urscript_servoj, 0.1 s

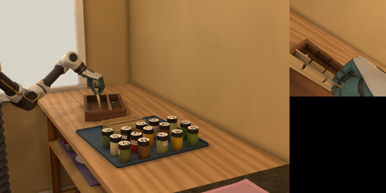R joints 47 -9 80 -37 -86 38, 643 -249 106, 9 -8 -99, 72 -68 12, 1, tips 15 38 124, 21 53 125, 4 54 126, -10 40 66, -21 39 60. Torso joints 252. Base. Camera -819 -1698 637, 76 59 -26, 61 -79 -1
servoj([0.8118, -0.1572, 1.4021, -0.6530, -1.5008, 0.6612])
rq_move(253)
set_thumb([0.015, 0.038, 0.124])
set_index([0.021, 0.053, 0.125])
set_middle([0.004, 0.054, 0.126])
set_ring([-0.010, 0.040, 0.066])
set_little([-0.021, 0.039, 0.060])
set_torso([0.252])
set_base([0.000, 0.000, 0.0000])

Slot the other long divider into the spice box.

servoj([0.8180, -0.1408, 1.3657, -0.6294, -1.5148, 0.6950])
rq_move(255)
set_thumb([0.016, 0.048, 0.121])
set_index([0.020, 0.050, 0.124])
set_middle([0.006, 0.055, 0.125])
set_ring([-0.011, 0.040, 0.066])
set_base([0.000, 0.000, 0.0001])
